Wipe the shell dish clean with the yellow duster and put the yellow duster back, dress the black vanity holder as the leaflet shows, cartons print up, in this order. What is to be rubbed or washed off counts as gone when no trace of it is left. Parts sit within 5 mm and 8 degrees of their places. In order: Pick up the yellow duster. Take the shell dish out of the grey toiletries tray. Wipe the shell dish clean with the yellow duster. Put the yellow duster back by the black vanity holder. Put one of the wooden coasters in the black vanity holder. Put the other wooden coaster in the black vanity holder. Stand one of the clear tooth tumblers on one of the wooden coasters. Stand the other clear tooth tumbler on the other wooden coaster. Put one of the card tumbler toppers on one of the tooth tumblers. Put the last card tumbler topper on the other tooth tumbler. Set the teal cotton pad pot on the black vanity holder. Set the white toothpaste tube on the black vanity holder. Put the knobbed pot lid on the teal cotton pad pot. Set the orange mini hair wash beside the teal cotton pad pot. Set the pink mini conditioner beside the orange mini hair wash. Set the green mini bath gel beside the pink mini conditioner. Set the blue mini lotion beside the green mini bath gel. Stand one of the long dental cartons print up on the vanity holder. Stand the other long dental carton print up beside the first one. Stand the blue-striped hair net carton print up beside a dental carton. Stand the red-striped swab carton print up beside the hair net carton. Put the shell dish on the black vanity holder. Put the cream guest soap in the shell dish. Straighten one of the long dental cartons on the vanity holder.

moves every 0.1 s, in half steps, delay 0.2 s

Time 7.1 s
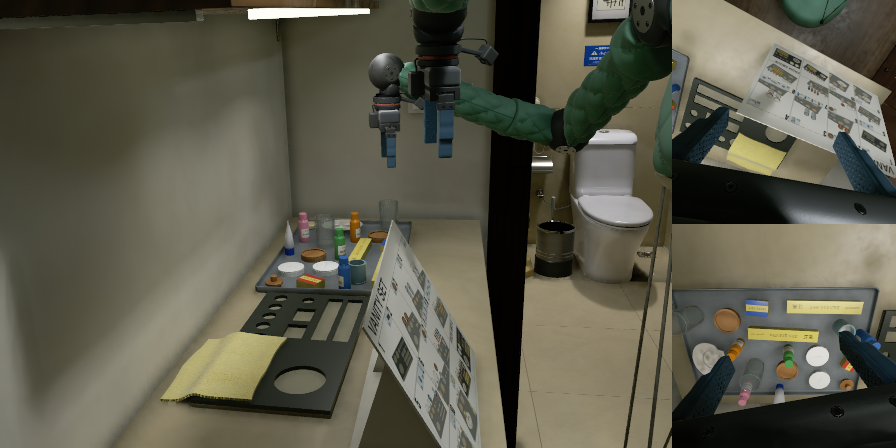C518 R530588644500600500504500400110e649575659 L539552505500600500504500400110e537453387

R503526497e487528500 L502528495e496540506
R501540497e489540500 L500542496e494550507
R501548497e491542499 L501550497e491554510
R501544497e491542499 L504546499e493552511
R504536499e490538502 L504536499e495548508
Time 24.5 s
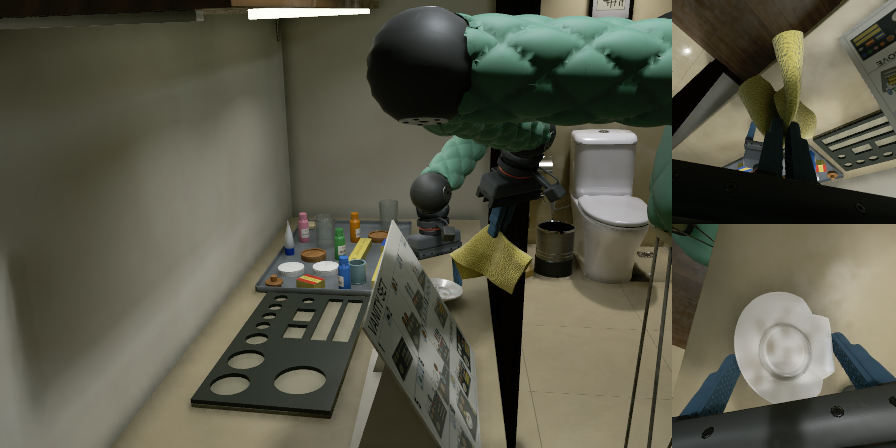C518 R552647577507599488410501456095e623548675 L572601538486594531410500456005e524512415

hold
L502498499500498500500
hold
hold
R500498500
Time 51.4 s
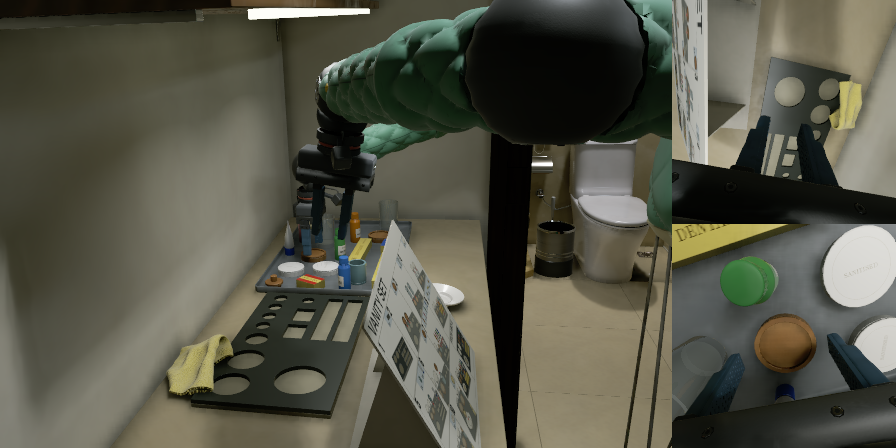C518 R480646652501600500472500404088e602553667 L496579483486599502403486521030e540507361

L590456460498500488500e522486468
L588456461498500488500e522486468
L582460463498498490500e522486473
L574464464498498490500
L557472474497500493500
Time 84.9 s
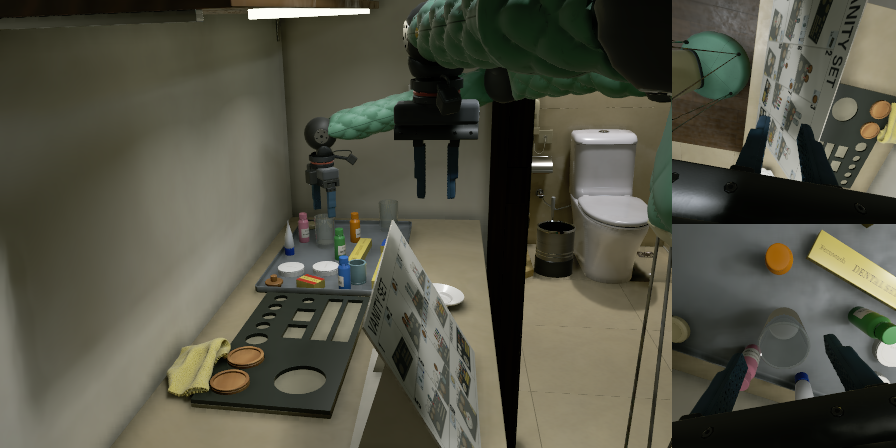C518 R488630675500600500544500410080e612543673 L533561467500600500402501521030e554498343

R502528499
R504514499
R503502497
R503496497500500500500
hold
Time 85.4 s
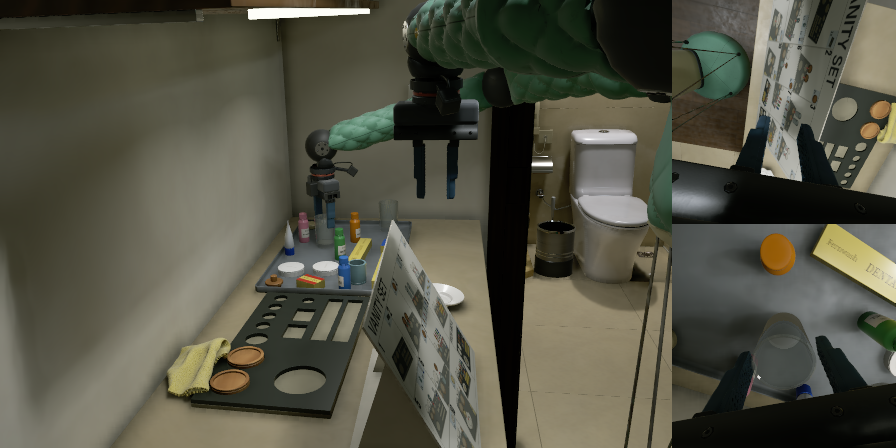C518 R488637675500600500544500410065e611545672 L532561467501600500402501521030e554498343

R502496499500500500492
hold
hold
hold
hold
R504494499500500500492
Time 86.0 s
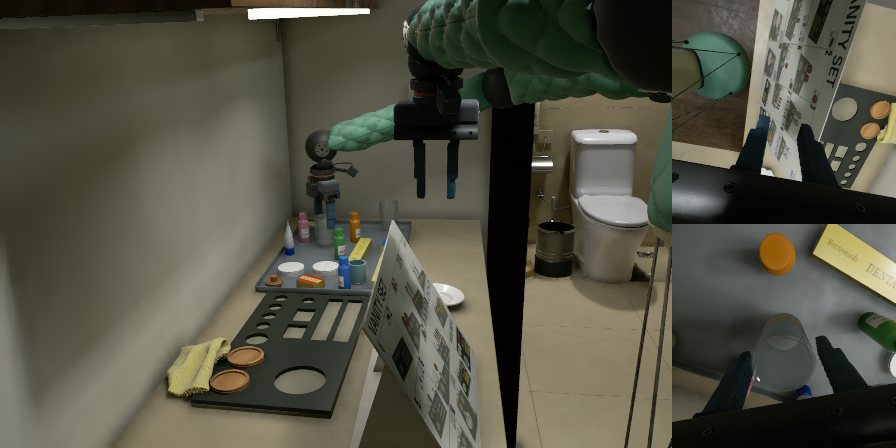C518 R488638675500600500544500410065e611546672 L532561467501600500402501521030e554498343

R503496497500500500492
hold
R501488497500500500492
R502476499
R500452496
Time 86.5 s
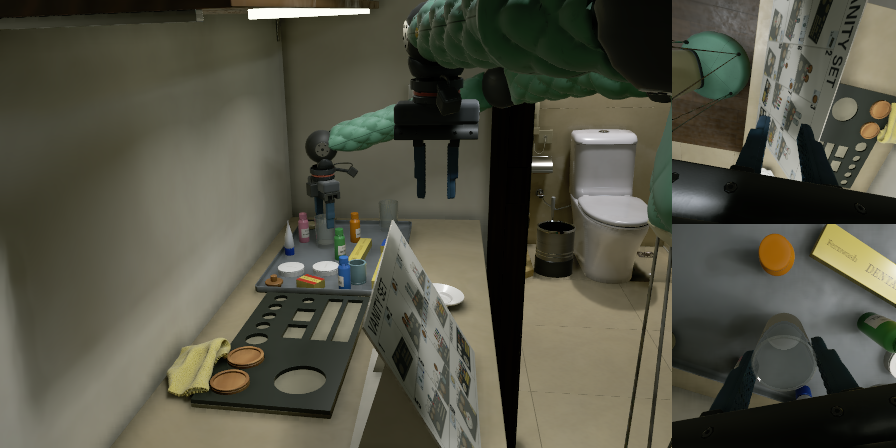C518 R488637675500600500544500410056e611545672 L532561467501600500402501521030e554498343

R500428489
R499418475
R494420455
R486436435
R480458413500498500500
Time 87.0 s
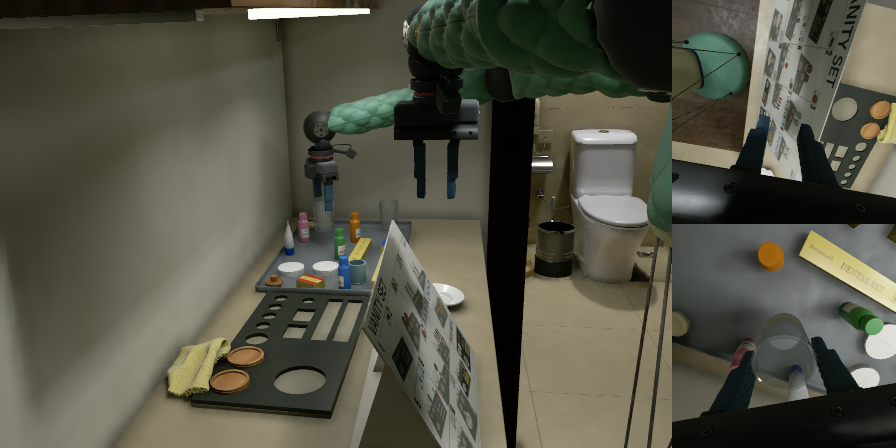C518 R488622671500600500544500410056e613542674 L533561467500600500402501521030e554498342

R479480403e455512483
R479490399
R478494397
R480498394500498500500
R481496398
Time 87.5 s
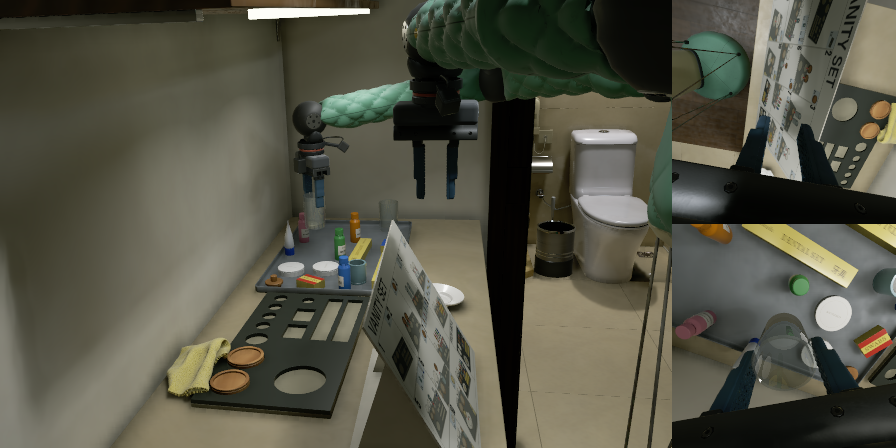C518 R482615647500600500544500410056e607542672 L532561467501600500402501521030e554498343

R480496394
R479496399
R478496397498498501500e437524464
R478496397e434520461
R478496397
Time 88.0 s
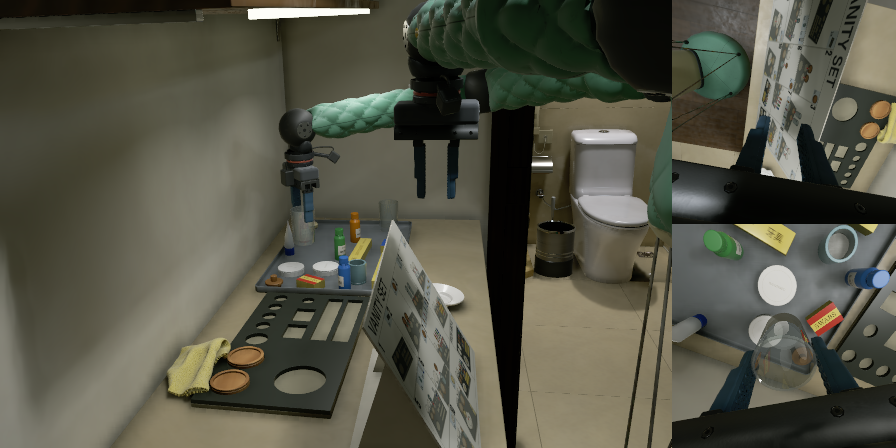C518 R475616616500600500546500411056e593549664 L532561467501600500402501521030e554498343

R479496399500498500500
R478496397
R480496396
R480496394e430522443
R479496399501498502500e431518442
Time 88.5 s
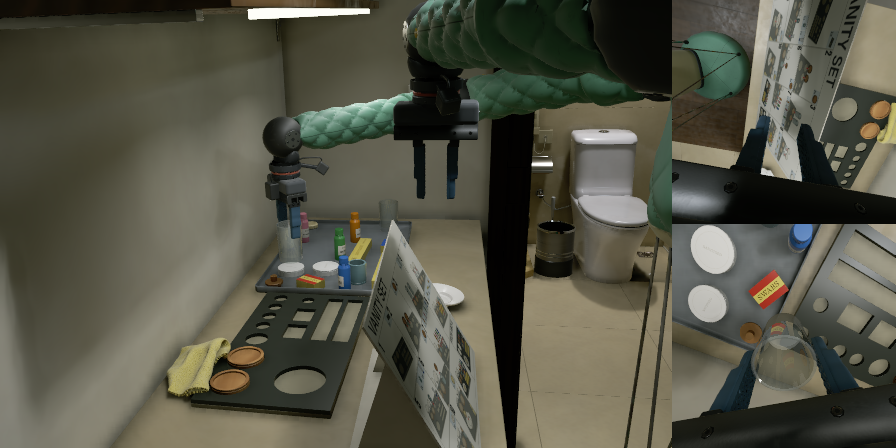C518 R469616590500600500547499412056e581553656 L532561467501600500402501521030e554498343

R479494399e432520438
R481496398e432522434
R478496397500498500500e430520428
R479496399e434520427
R479494399e435516424
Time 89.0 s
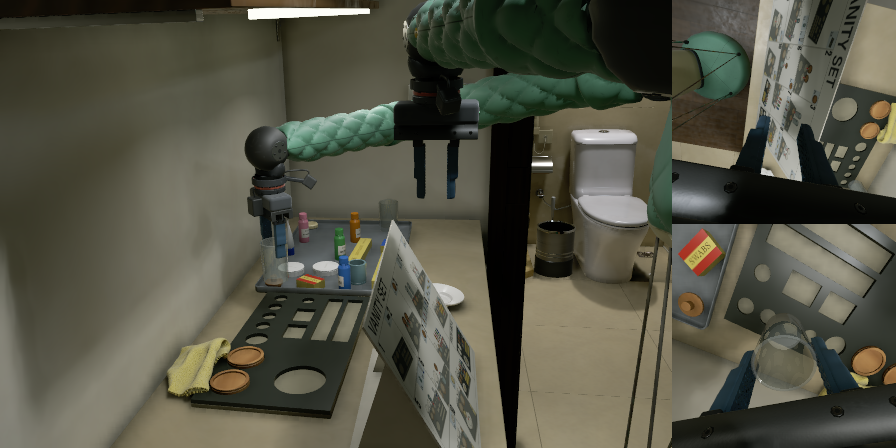C518 R463616562500600500548500412056e565558642 L532561467501600500402501521030e553498343

R480496394
R480496396
R480496396500498500500
R479496399
R478496397501498502500e444508408
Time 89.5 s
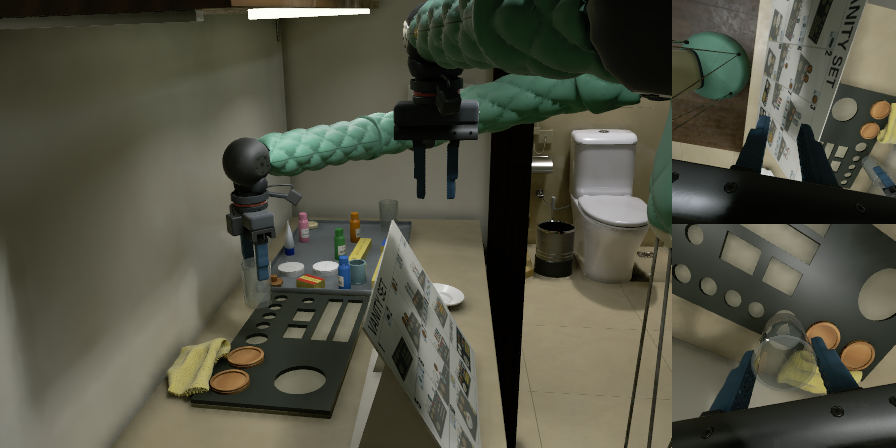C518 R457616534500600500548500412056e550561624 L532561467501600500402501521030e553497343

R478496397e448504406
R478496397e450506401
R481500403498498501500e455506404
R484512416
R488532440
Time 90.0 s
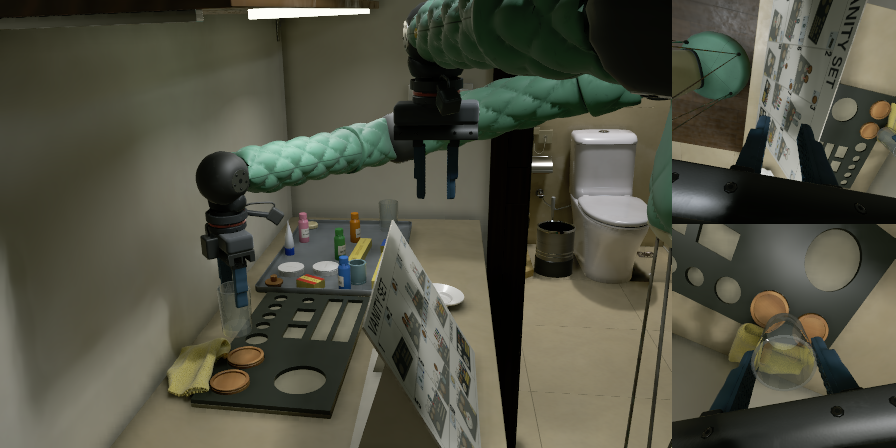C518 R450617503500600500550500413056e536563598 L532561467501600500402501521030e553497343

R495542470
R501536491
R503522501
hold
R503496501
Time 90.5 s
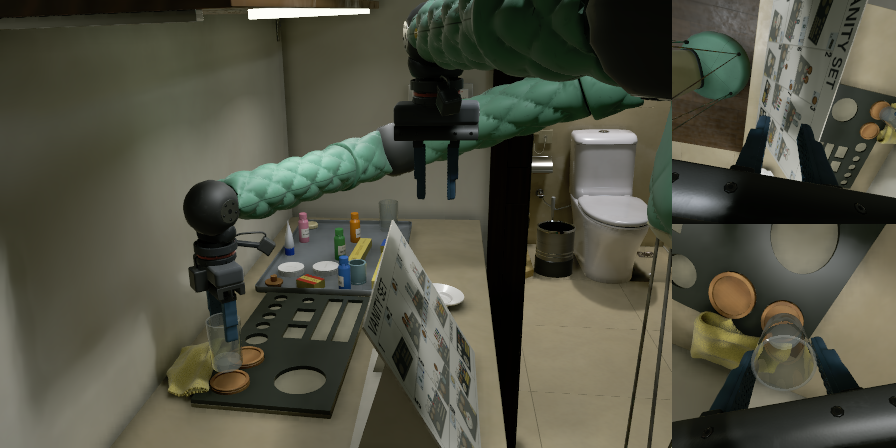C518 R448626495500600500550500413056e534567589 L532561466501600500402501521030e553497343

hold
hold
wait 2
R502496506
hold
hold
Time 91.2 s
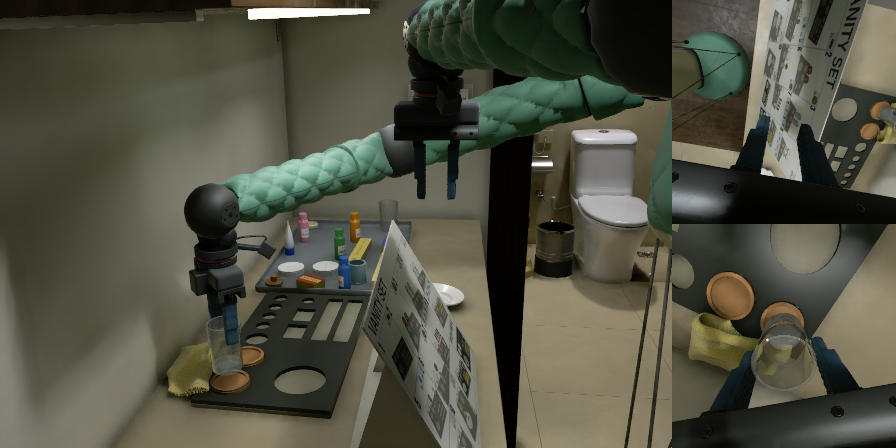C518 R448626495500600500550500413056e534568589 L532561467501600500402501521030e553497343

hold
hold
R503498501
R503502501502500499500
R503506501
R503506501
